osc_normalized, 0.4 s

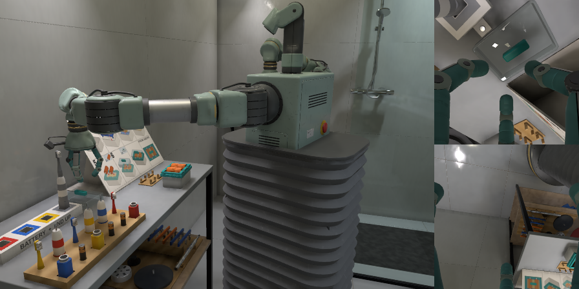R 290 -347 273, 0 0 -100, 0 100 0, 142, tips 0 -82 147, 71 41 147, -71 41 147. L 539 431 100, 0 -1 -100, 98 20 0, 48, tips 0 32 147, 28 -16 147, -27 -16 147. Base. Camera -430 970 475, 59 -77 -26, -79 -61 0

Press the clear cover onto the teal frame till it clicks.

[0.000, 0.000, 0.000, 0.000, 0.000, 0.000, -1.00, 0.000, 0.000, 0.000, 0.000, 0.000, 0.000, 0.000, 0.000, 0.000, 0.071, 0.068, -0.054, 0.008, 0.006, 0.086, 0.32, 0.000, 0.000, 0.000, 0.000, 0.000, 0.000, 0.000, 0.000, 0.000, 0.000, 0.000, 0.000]
